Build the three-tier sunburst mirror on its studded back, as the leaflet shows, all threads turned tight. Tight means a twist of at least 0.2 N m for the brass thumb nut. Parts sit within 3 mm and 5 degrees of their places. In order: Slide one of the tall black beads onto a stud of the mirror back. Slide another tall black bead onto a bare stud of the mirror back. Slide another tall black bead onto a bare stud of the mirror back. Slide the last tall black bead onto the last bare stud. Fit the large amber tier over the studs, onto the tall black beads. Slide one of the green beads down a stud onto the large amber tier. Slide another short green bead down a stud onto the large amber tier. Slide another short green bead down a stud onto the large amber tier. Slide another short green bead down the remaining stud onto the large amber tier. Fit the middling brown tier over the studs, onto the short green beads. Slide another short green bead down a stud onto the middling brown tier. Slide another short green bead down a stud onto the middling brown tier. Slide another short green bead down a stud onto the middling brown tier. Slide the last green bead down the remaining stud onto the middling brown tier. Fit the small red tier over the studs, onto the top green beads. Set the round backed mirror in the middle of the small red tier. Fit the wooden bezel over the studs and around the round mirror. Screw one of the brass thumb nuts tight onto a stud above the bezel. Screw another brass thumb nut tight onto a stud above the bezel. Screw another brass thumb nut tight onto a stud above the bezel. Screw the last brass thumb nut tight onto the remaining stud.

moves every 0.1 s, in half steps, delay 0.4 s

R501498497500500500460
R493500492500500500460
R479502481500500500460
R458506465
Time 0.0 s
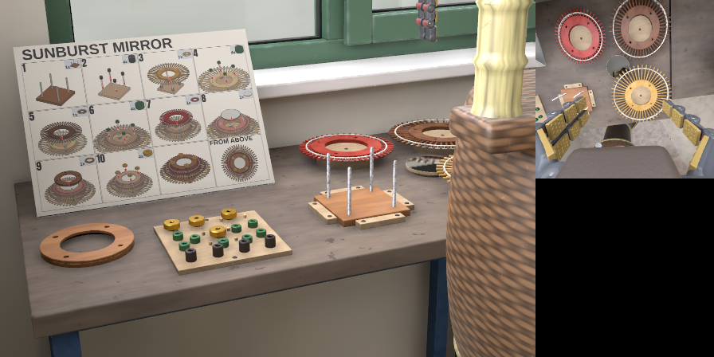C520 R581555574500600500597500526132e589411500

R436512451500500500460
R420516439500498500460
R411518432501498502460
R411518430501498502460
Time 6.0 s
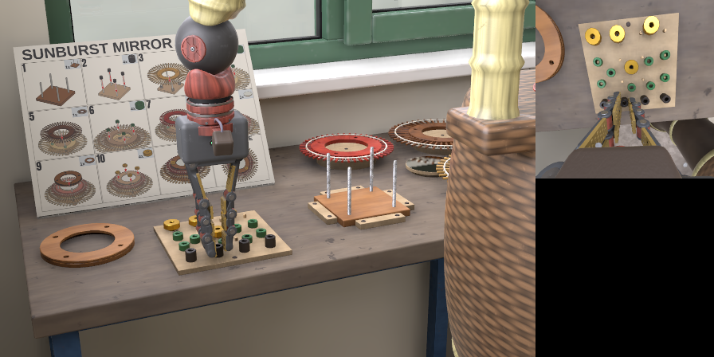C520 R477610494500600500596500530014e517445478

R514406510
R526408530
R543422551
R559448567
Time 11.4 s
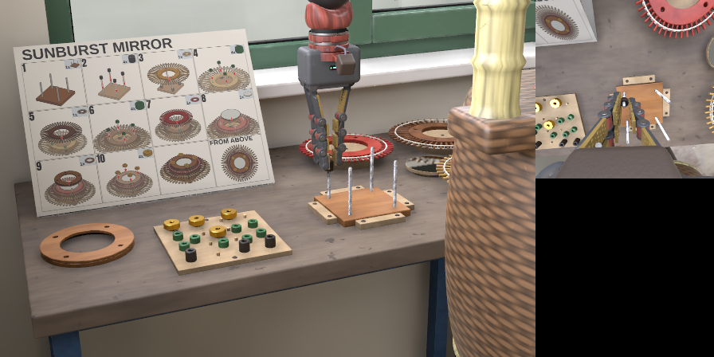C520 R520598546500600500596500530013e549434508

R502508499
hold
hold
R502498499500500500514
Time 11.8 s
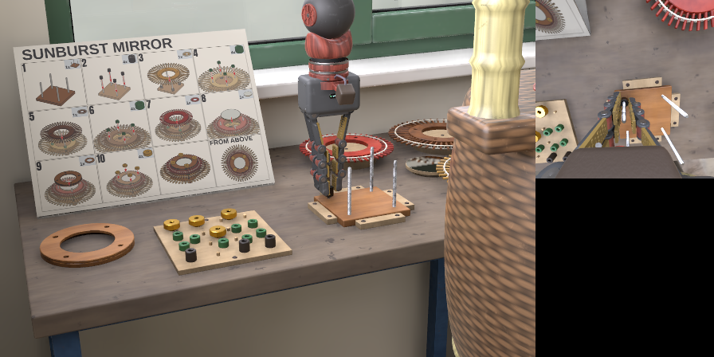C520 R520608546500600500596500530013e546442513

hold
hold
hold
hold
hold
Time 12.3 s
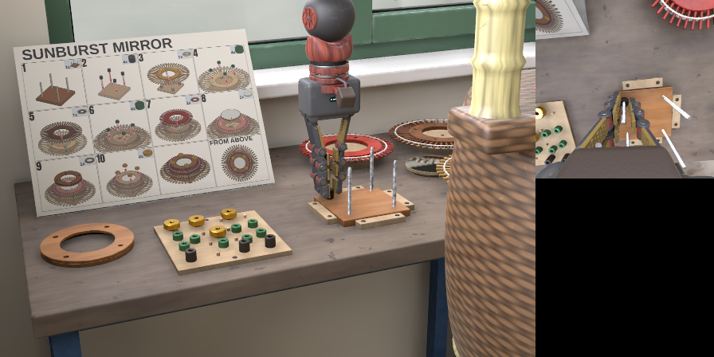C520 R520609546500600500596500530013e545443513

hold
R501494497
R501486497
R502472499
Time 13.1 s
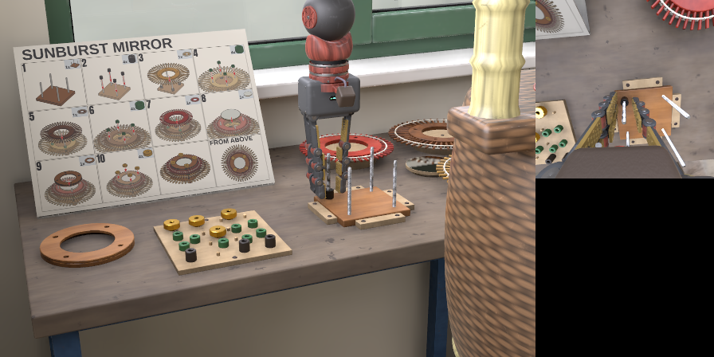C520 R520608546500600500596500530028e545443513

R470436463
R442468436
R424492417
R420498414
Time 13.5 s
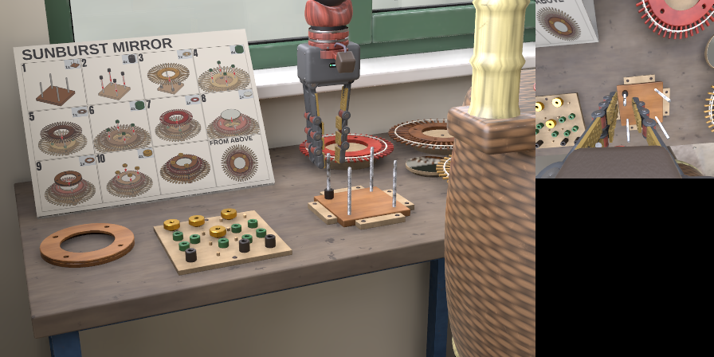C520 R519593546500600501596500530028e549433507

R422500413
R424500413
R422500413
R420500414
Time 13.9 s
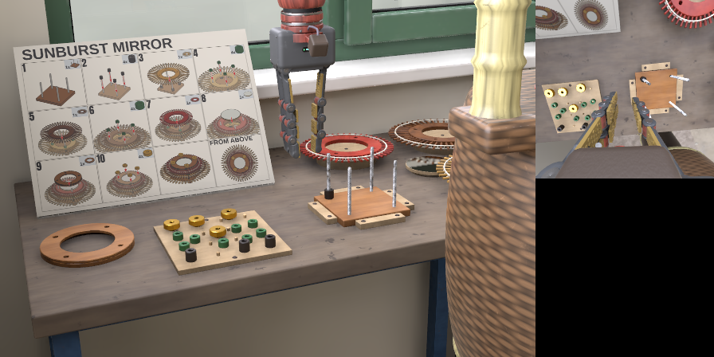C520 R507587533500600501596499530028e546427497

R420502414
R420504414
R425514417
R430530424
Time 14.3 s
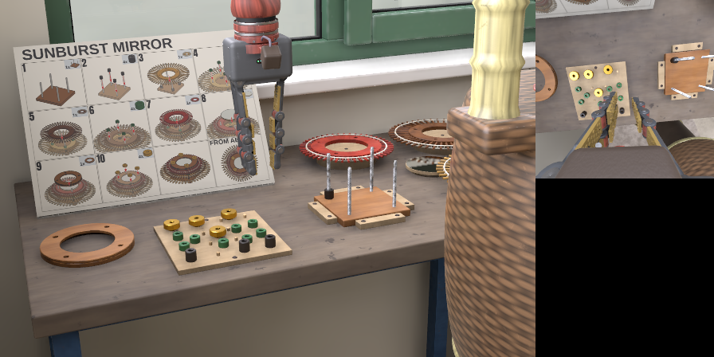C520 R491588515501600501596499530028e536427487

R446556442
R464574459
R483574478
R493560490
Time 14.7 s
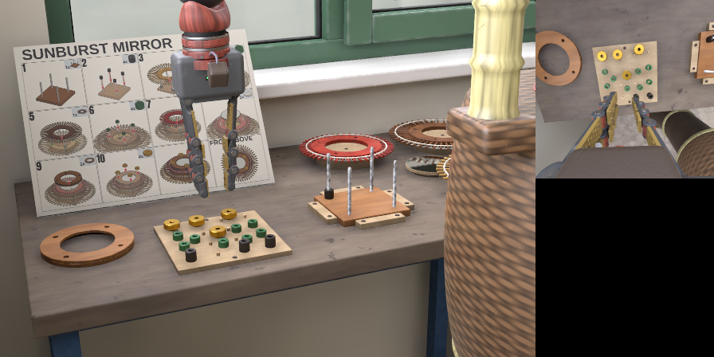C520 R475590498501600501595499530028e527430477

R501542497
R506530498
hold
R502502499
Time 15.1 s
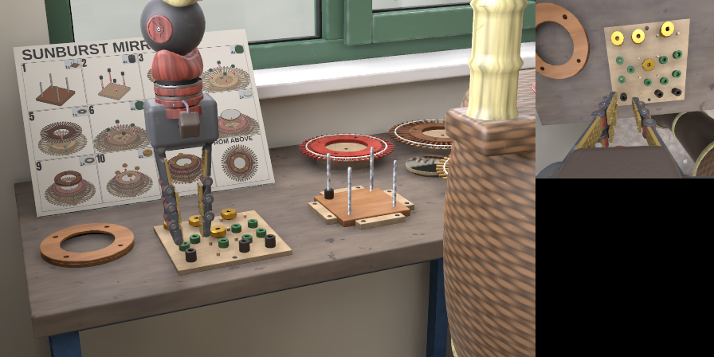C520 R467603491501600500595499530028e516442474

hold
hold
R500496500500500500481
R499496503
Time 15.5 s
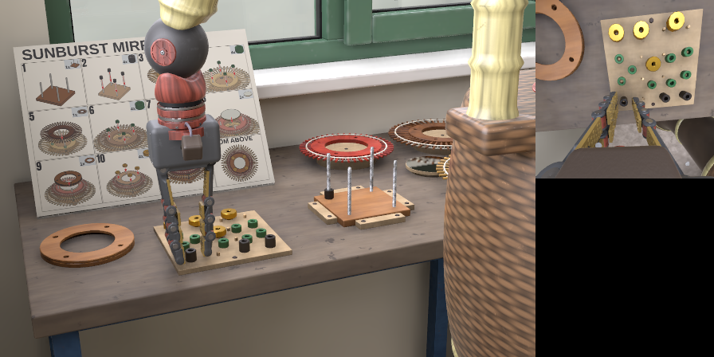C520 R467610491500600500596500530028e513447475

hold
hold
hold
hold
hold
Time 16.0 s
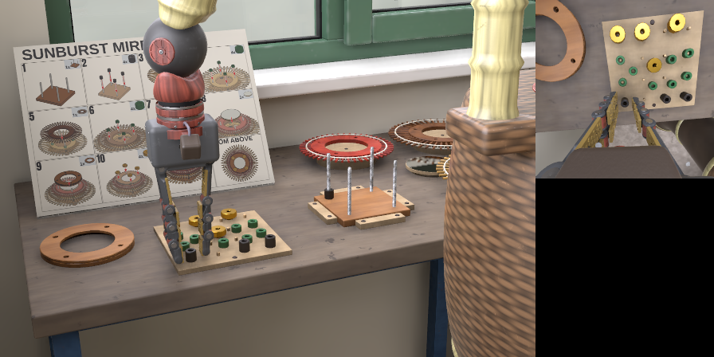C520 R467610491500600500596500530027e513447476

hold
R501498497500500500504
hold
hold
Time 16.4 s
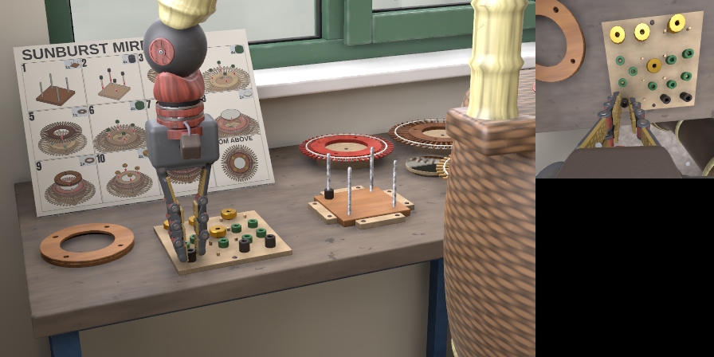C520 R467610491500600500596500530014e513447476

R504496499
R504484499
R504470499
R502446499
R504428501
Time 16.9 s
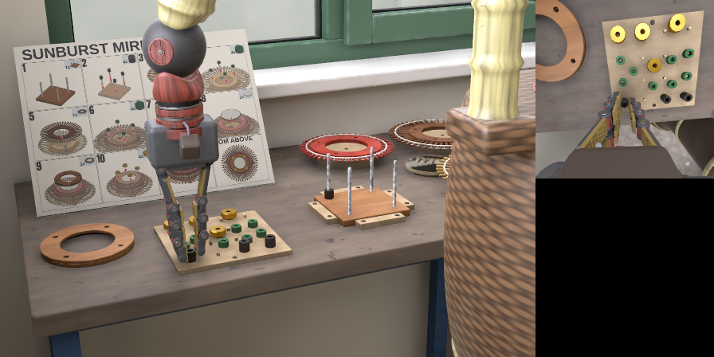C520 R467610491501600500596499530014e513447476

R513410507
R528404514
R551418530
R574440542
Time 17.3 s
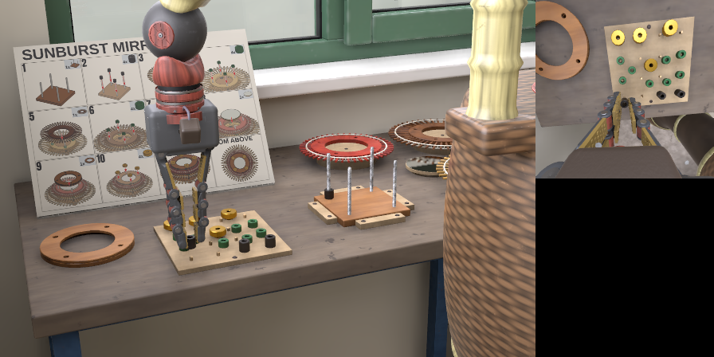C520 R467603491500600500596500530014e515443475

R590468551
R595486556
R598496557
R597498555
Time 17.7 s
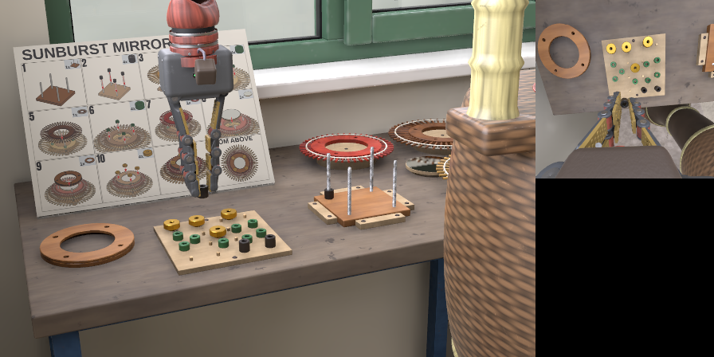C520 R474586495500600500595500530014e526429474

R597498555
R597498555
R597498555
R597498555
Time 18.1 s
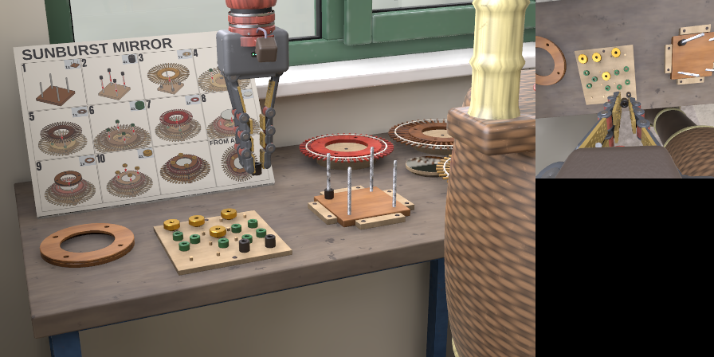C520 R493583507499600499596501530014e538423480

R592504553
R580508548
R553520529
R527526512
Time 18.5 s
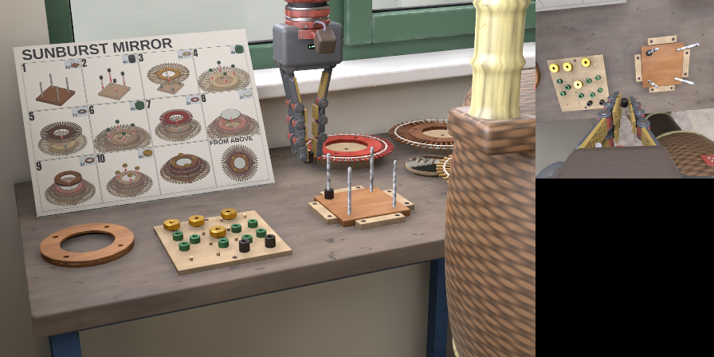C520 R513583519499600499596501530014e548421487

R509520501
hold
hold
hold
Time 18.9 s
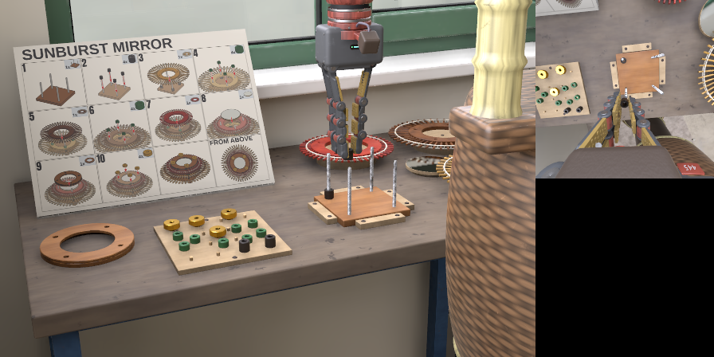C520 R526586527500600499596500529014e555421493

hold
R502498499
hold
R500498500
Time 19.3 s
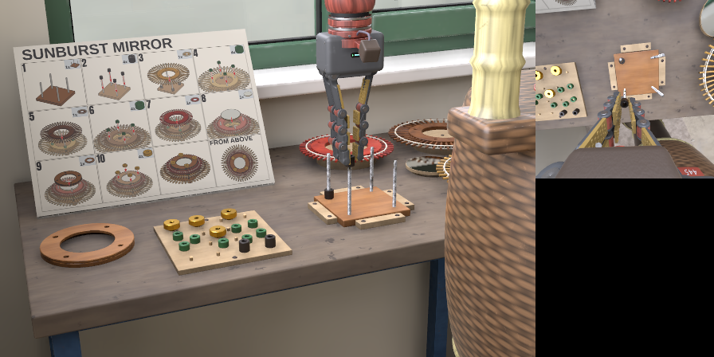C520 R527588527500600500596500530014e554423495

R502498499
hold
hold
R503502501
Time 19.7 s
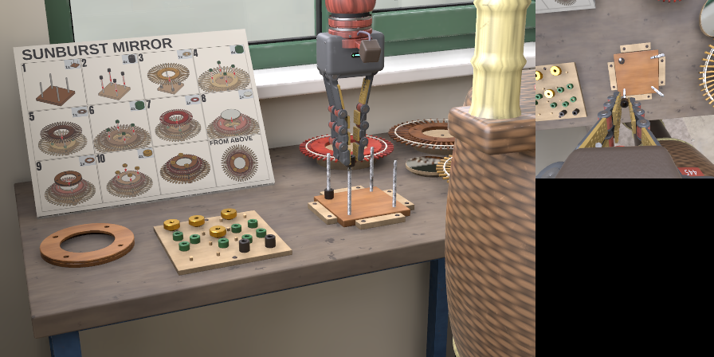C520 R527588527500600500596500529014e554423495

R503510501
R503520501
R500530500
R500544500
R502556499
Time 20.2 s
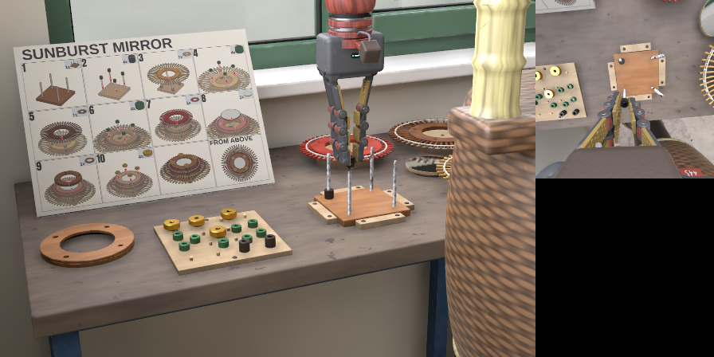C520 R527589528500600500596500530014e554423495

R504560499
R504556499
R501542497
R501526497
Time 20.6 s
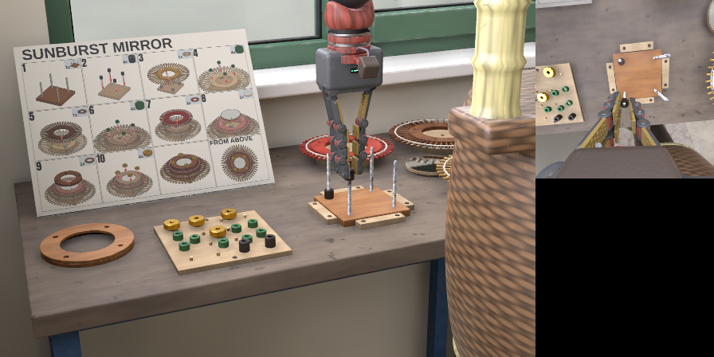C520 R526596528501600500596499529014e551429499

R501510497
hold
hold
R502498499500500500514
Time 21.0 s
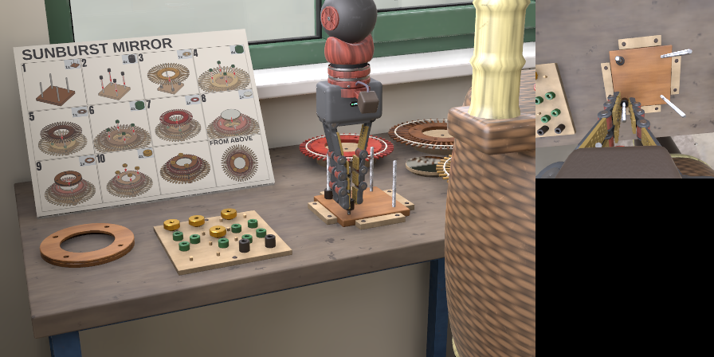C520 R527608528501600500596499529014e546438505

hold
hold
hold
hold
hold
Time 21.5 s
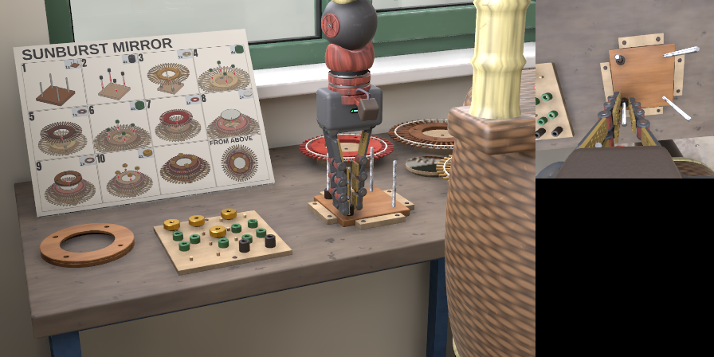C520 R527609528500600500596500530014e545439505

hold
hold
R502486499
R502472499
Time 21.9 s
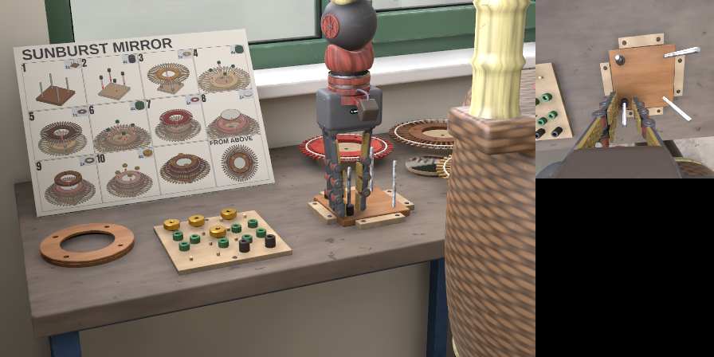C520 R526610528500600500596500530028e545440506

R502446499
R503426497
R501410496
R492410488500498500500
R462436466500492500500
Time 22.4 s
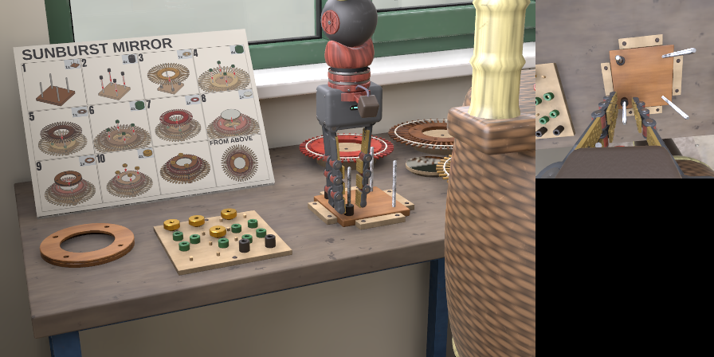C520 R526607528500600500596500530028e546438505

R431470440497484499500
R413496425497476499500
R409506424498470501500
R416518426498466501500
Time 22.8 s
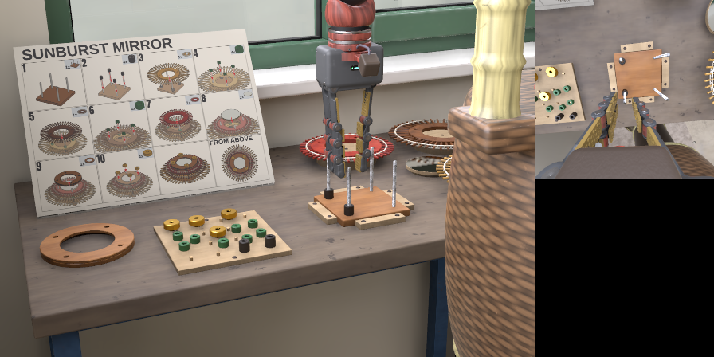C520 R526591527500600501595500530028e553425496

R424532432499466503500
R443558445499472503500
R458576461499482503500
R478576478499490503500
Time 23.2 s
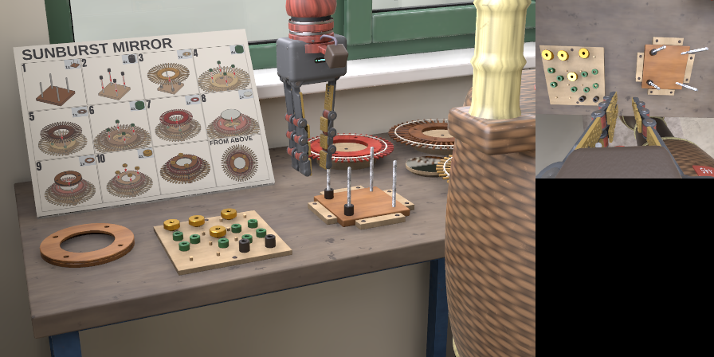C520 R510588514501600501590499544028e544424486

R491562490
R501544496
R505530496
R502514499
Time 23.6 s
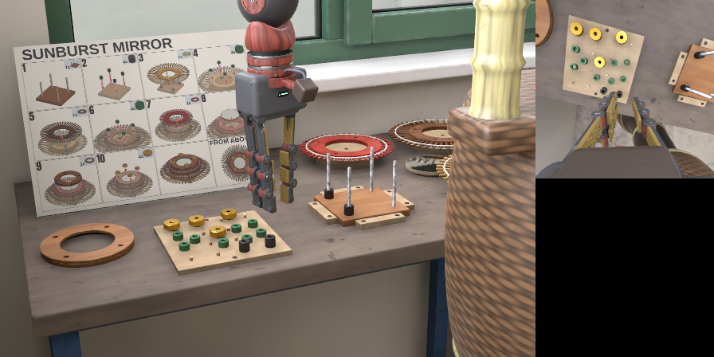C520 R497599503501600501579499561028e531433483

hold
hold
hold
hold
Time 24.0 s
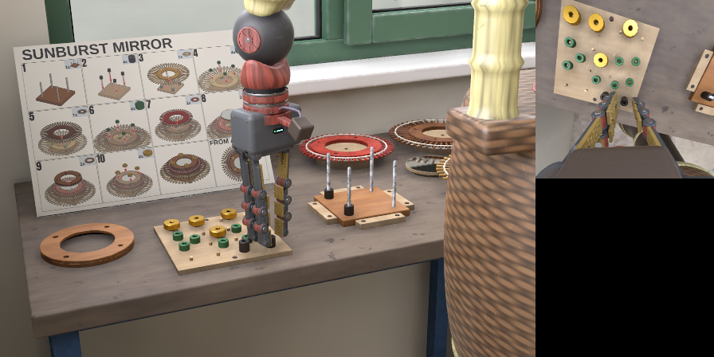C520 R495610501500600500578500562028e526441485

R504496499500500500481
hold
hold
hold
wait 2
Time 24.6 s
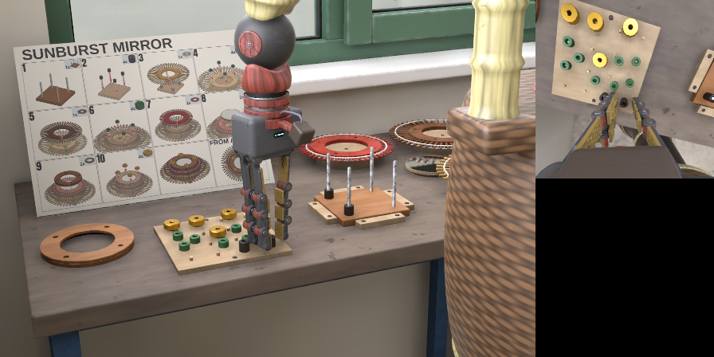C520 R495610502500600500578500562028e525442485

hold
hold
R501496497
R501486497
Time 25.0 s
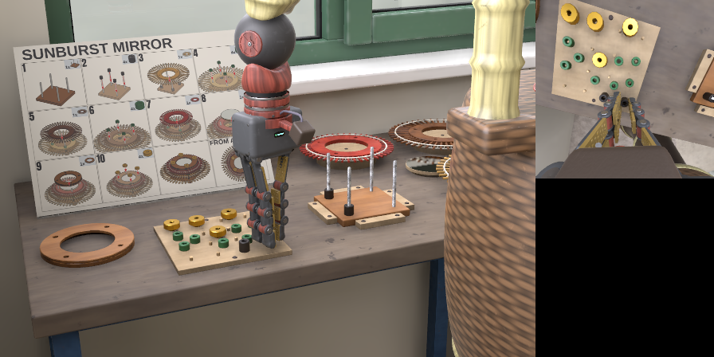C520 R495610502500600500578500562014e525442485

R502470499
R502448499
R503432501
R509414508
R521406521
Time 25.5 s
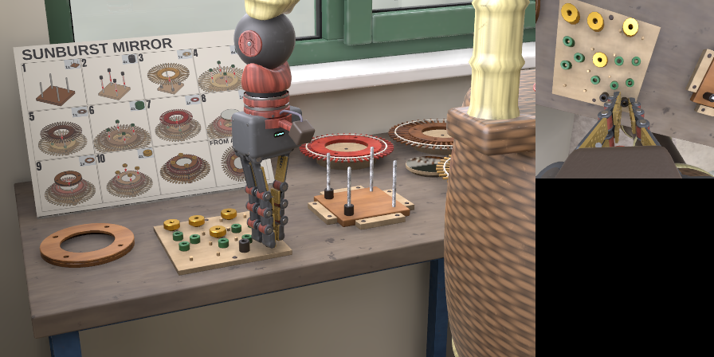C520 R495610501500600500578500562013e526441485

R539416542
R555438560
R566466576
R568484583
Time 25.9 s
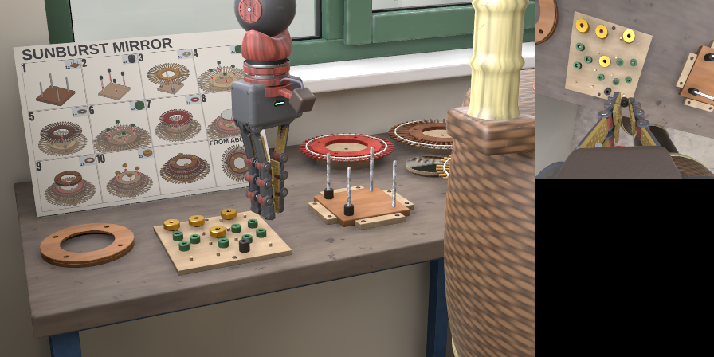C520 R496597502499600500578500562013e533431482

R572496582
R574498581
R576500581
R574498581
